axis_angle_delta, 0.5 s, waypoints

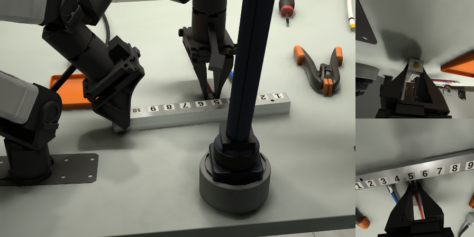R 223 13 21, 1 2 -100, -14 99 2, 18. L 166 166 18, 9 -62 -78, 99 12 1, 30. Camera -638 103 578, 82 -3 -58, -4 -100 -1

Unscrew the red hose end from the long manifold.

right position: -0.2 0.0 0.1; rotation: -0.99 -0.11 0.03 19.7; gripper: 0.1
left position: 0.0 0.0 0.0; gripper: 2.0
